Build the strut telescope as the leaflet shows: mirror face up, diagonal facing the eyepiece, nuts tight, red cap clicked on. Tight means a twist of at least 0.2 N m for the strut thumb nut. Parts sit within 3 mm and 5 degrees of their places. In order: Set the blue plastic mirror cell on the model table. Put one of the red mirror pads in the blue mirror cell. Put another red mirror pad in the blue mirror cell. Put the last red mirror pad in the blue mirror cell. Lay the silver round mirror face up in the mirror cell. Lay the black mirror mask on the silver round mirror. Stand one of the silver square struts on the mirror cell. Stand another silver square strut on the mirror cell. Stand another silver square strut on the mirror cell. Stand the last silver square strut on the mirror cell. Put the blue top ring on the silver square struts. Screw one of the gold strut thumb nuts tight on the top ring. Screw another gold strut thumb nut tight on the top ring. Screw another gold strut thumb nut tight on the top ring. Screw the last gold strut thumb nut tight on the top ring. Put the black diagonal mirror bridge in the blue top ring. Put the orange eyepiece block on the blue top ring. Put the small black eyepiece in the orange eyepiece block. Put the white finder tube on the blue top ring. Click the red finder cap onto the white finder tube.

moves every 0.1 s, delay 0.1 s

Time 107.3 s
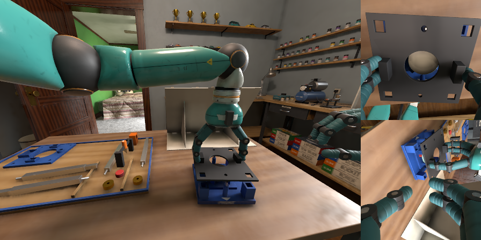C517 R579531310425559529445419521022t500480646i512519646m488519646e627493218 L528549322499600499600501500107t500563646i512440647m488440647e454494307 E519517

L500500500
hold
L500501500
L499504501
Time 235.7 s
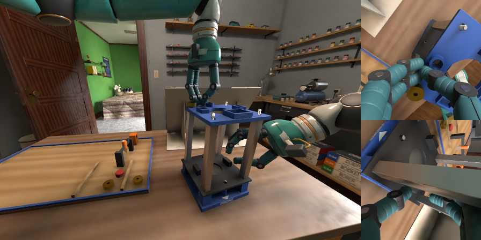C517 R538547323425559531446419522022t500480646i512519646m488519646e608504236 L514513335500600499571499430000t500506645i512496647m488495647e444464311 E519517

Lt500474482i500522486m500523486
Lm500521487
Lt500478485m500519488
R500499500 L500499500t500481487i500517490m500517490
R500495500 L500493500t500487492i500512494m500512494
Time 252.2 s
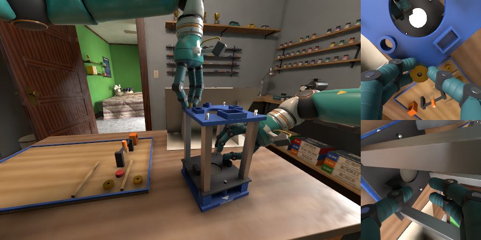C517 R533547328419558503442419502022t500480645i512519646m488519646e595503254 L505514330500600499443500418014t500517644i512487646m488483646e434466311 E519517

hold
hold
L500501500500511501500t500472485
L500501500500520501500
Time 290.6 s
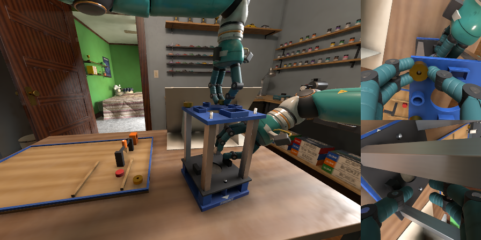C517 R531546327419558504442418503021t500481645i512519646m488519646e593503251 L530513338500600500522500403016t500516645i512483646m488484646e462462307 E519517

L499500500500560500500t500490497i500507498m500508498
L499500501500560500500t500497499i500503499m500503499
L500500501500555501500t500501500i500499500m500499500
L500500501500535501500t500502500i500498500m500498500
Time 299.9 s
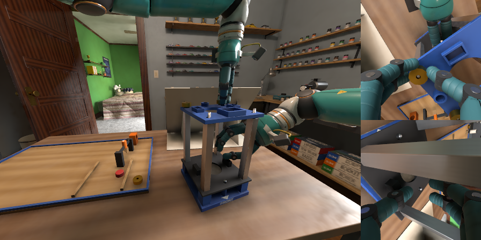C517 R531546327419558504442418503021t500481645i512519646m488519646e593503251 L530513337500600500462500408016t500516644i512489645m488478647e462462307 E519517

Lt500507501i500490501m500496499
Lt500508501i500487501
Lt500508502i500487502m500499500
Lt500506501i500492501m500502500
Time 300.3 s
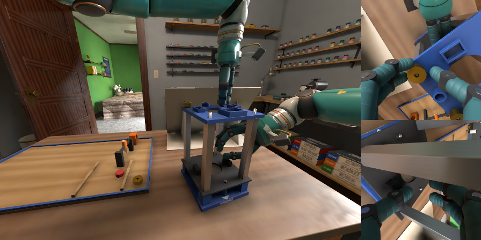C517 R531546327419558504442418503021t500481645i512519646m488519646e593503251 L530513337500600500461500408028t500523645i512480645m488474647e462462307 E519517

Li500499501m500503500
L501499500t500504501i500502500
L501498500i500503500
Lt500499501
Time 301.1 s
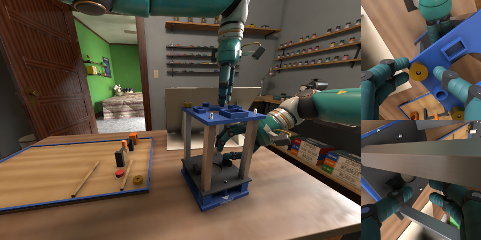C517 R531546327419558504442418503022t500480645i512519646m488519646e593503251 L530513337500600500461500408032t500525645i512476647m488476647e462462307 E519517

hold
Rt500492502 L500493500
L499486500m500501500
L497483499500497500500i500501500
L492483498500493500500
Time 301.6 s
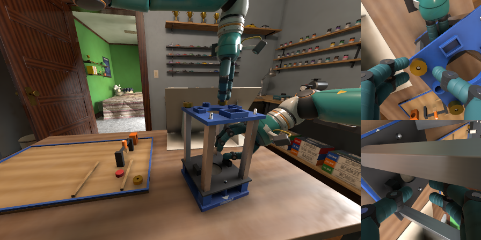C517 R531546326419558504442418503022t500480645i512519646m488519646e593503251 L530509337500600500461500408031t500525645i512476647m488477647e462460307 E519517

L480482495500484500500
L467481491499475500500
Rt500492503 L458479488499469500500
L456478488499466500500
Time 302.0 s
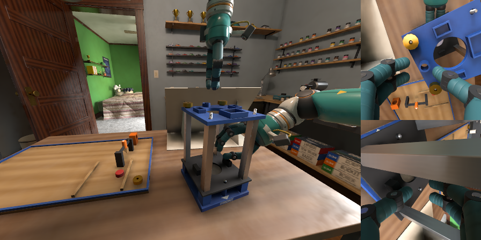C517 R531546327418558504442418503022t500480645i512519646m488519646e592503251 L519500334500600500489500401031t500525645i512477646m488477647e453456309 E519517

Rt500493503 L456481488500464500500e454483499
L459488488499463500500e457483496
L466501490499462500500
L473515493499462501500
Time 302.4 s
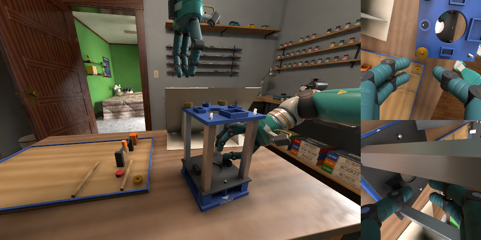C517 R531546327419558505442418503022t500480646i512519646m488519646e593503251 L501493329501600500542500409031t500525645i512477646m488477647e432450309 E519517

L478523494499463501500
L479524494499462500500
L478524495500462500500
L478525495500462500500
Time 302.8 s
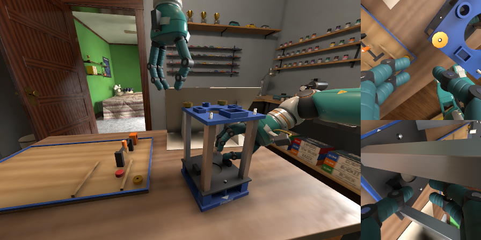C517 R531546326419558504442418503021t500481646i512519646m488519646e593503251 L491503326500600500584500446031t500525645i512477646m488477647e420452308 E519517

L478526494499462500500
L479525494499462500500
Rt500492501 L479525494500463500500
L478525494500462500500
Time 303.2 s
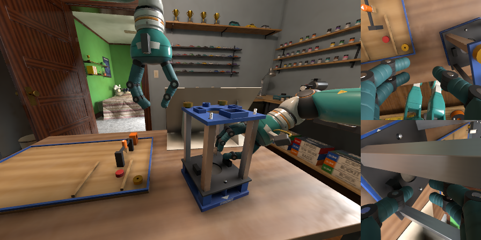C517 R531546327419558504442418503021t500481646i512519646m488519646e593503251 L480515323500600500600500506031t500525645i512477646m488477647e408456305 E519517

L478524494500462500500
L479525494500462500500
L481527495500463500500
L484528496500463500500
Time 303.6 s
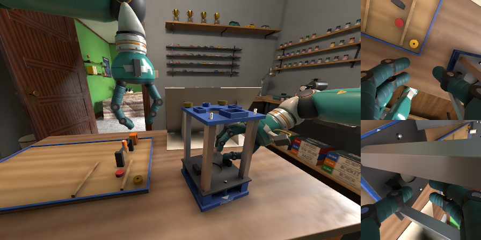C517 R531546327419558504442418503022t500480645i512519646m488519646e593503251 L472525320500600500585500553031t500525645i512477646m488477647e401459302 E519517

L489533497500462500500
L495538499500462500500
L499541500499463500500e503516503
Rt500493502 L500540500500464500500e505516504
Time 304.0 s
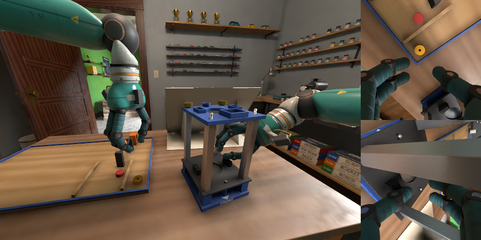C517 R531546327419558504442418503022t500480645i512519646m488519646e593503251 L468540319500600499543501590031t500525645i512477646m488477647e397464301 E519517

L500535500500469500500e504516503
Rt500493503 L500529500500475500500
Rt500492503 L501514501500486500500
L500505500500495500500
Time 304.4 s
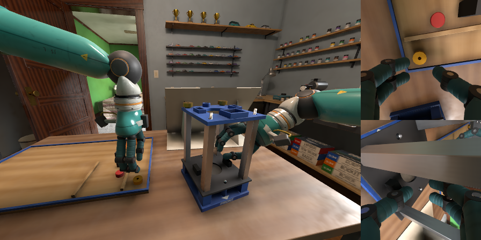C517 R531546326419558504442418503022t500480645i512519646m488519646e593503251 L468553319500600499502501600031t500525645i512477646m488477647e399471302 E519517

hold
hold
L500510501500495500500
L500519502500490500500
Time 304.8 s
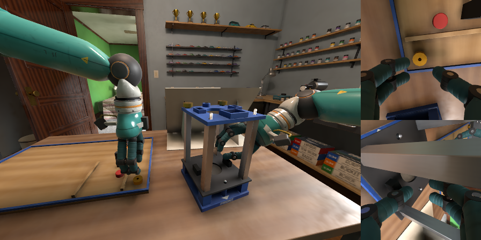C517 R533546328419558503442418502022t500480646i512519646m488519646e595503254 L470554320500600499498501600031t500525645i512477646m488477647e401472302 E519517

L500521502500492500500
L500518501500496500500
L500517500
L500516500
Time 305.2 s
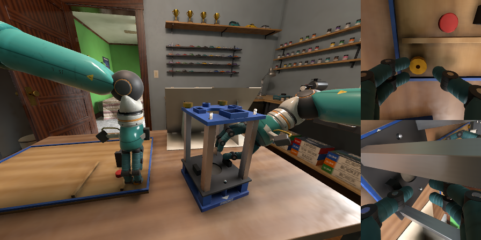C517 R533546328419558503442419502021t500481646i512519646m488519646e595503254 L470563320500600499488501599031t500525645i512477646m488477647e402477302 E519517

Rt500492501 L500510500
hold
L500501501
Lt500496500i500504500m500504500
Li500505500m500505500
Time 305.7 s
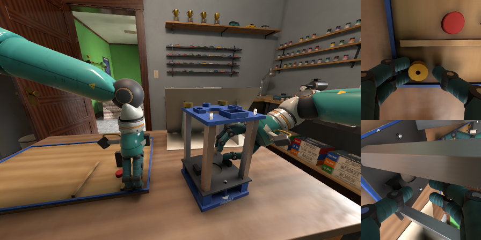C517 R533546328419558503442418502022t500480645i512519646m488519646e595503254 L470566320500600499488501599031t500525645i512477646m488477647e403479303 E519517

Lt500496500
Lt500496500i500505500m500505500
Rt500492502 Lt500496500i500505500m500505500
Lt500496500i500505500m500505500
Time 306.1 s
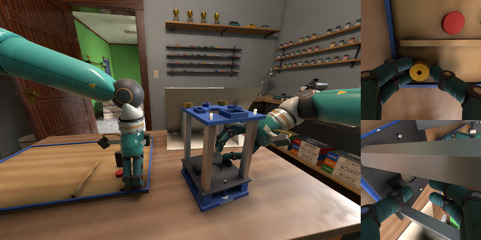C517 R533546329419558503442418502022t500480645i512519646m488519646e595503254 L470566320500600499488501599022t500520645i512482647m488481647e403479303 E519517

Lt500501500i500501500m500502500
Lt500489496i500509497m500509497
Rt500492503 Lt500477489i500518492m500517492
Lt500469482i500524488m500524488
Lt500471484m500523489
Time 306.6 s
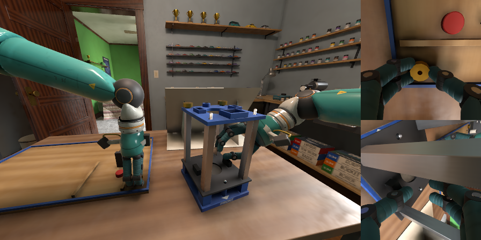C517 R533546329418558503442418502022t500480645i512519646m488519646e595503254 L469566320500600499488501599015t500517645i512485646m488485646e403479303 E519517

Lt500471484i500524489
Lt500472485m500523489
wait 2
L500493500
L501485500
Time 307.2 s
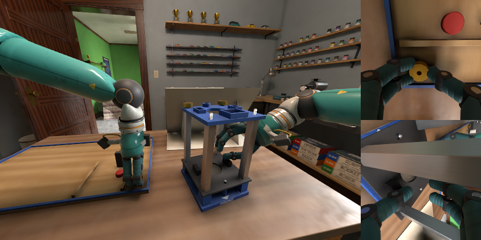C517 R533546328419558503442418502022t500480646i512519646m488519646e595503254 L469566320500600499488501599014t500516644i512485646m488485646e403479303 E519517

Rt500492502 L502479500500499500500
L502475499500498500500
L506466498500496500500e500481500
L511458496500494500500e504478502
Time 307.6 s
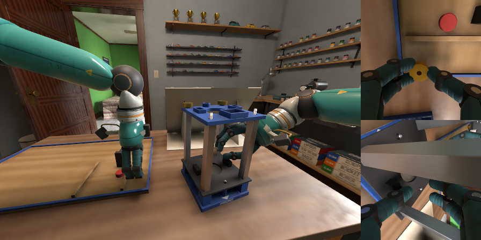C517 R531546327419558504442418503022t500480646i512519646m488519646e593503251 L469558319500600499488501599014t500516644i512485646m488485646e400475303 E519517

Rt500492501 L519455494500492500500e510480504
L526458491500491500500e517483507
L531458490500490500500
L532460489499490500500
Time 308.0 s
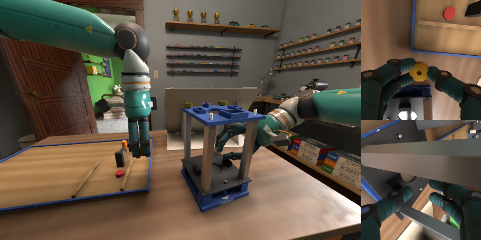C517 R533546328419558503442418502022t500480645i512519646m488519646e595503254 L478539318500600500475500597014t500516644i512485646m488485646e406466304 E519517

L533460489499490500500
L533460489500490500500
L533461488500490500500
L533462488500490500500
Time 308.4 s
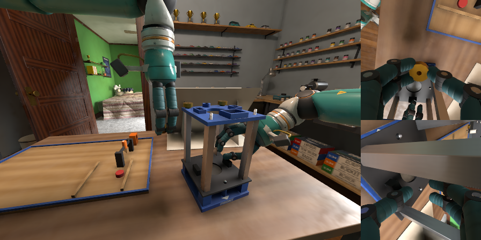C517 R533547328419558503442418502022t500480645i512519646m488519646e595503254 L492522313500600500461500592014t500516644i512485646m488485646e417459308 E519517

L535470488499490500500
L537480487499490500500
Rt500493503 L534492488500492500500
L527500491500495500500
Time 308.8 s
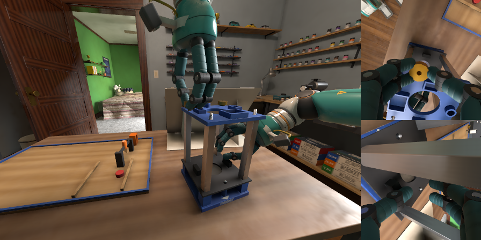C517 R533547328419558503442418502022t500480645i512519646m488519646e595503254 L507509308500600499448501585014t500516644i512485646m488485646e432453309 E519517

L515503496
L505501499500499500500
Rt500492502
hold
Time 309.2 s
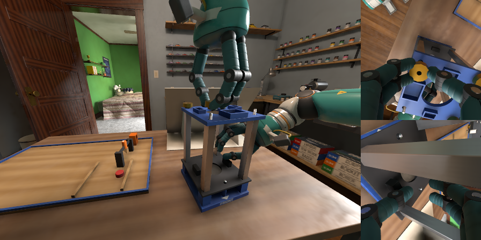C517 R533547328419558503442418502021t500481646i512519646m488519646e595503254 L514509305500600499443500582014t500516644i512485646m488485646e440453310 E519517

L500502500
L499505500
L499507500
L499508500
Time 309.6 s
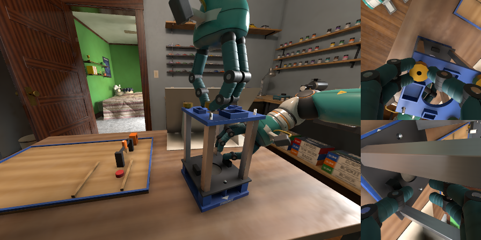C517 R533547328419558503442418502021t500481646i512519646m488519646e595503254 L514509305500600499443500582014t500516644i512485646m488485646e440453310 E519517

L500507500
hold
hold
Rt500491501
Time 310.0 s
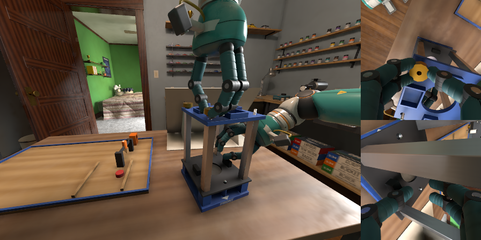C517 R533547328419558503442419502021t500481646i512519646m488519646e595503254 L514512305500600499443501582014t500516644i512485646m488485646e440454310 E519517

hold
L500501501
L500502501
Rt500492502 L500503501500504500500
L501503500500525500500e500501500
L501501500500546500500
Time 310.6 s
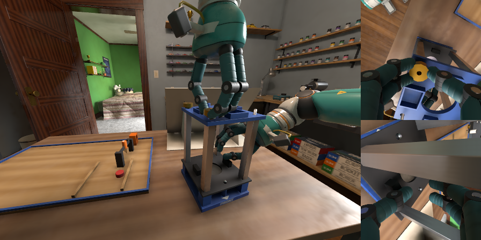C517 R533547328418558503442418502022t500480645i512519646m488519646e595503254 L514513305500600499445501584014t500516644i512485646m488485646e440455310 E519517

L501501501500556500500
L501501501500558500500
L501501500500559500500
Rt500492503 L501501500500559500500
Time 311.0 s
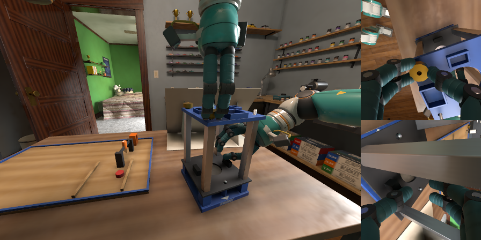C517 R533547328418558503442418502022t500480645i512519646m488519646e595503254 L514513305500600499519501598014t500516644i512485646m488485646e440457311 E519517

L501501500500558500500
L501501500501559500500
Rt500492502 L501501500500558499500
L501501500500559499500
